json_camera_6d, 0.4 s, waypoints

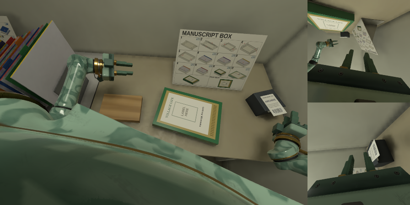R 584 61 555, 61 -63 48, 6 65 76, 30. L -112 -157 614, 94 0 33, -9 -97 25, 32. Base. Camera 1478, 0 -45 -89
{"right": {"position": [0.584, 0.061, 0.555], "rotation": [0.790, 0.435, -0.433, 0.062, 0.645, 0.761], "gripper": 0.030}, "left": {"position": [-0.112, -0.157, 0.614], "rotation": [-0.321, 0.262, 0.910, -0.090, -0.965, 0.246], "gripper": 0.032}, "base": [0.000, 0.000, 0.000]}

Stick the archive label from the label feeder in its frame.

{"right": {"position": [0.598, 0.079, 0.615], "rotation": [0.790, 0.435, -0.433, 0.062, 0.645, 0.761], "gripper": 0.030}, "left": {"position": [-0.112, -0.157, 0.614], "rotation": [-0.320, 0.262, 0.910, -0.090, -0.965, 0.246], "gripper": 0.032}, "base": [0.000, 0.000, 0.000]}
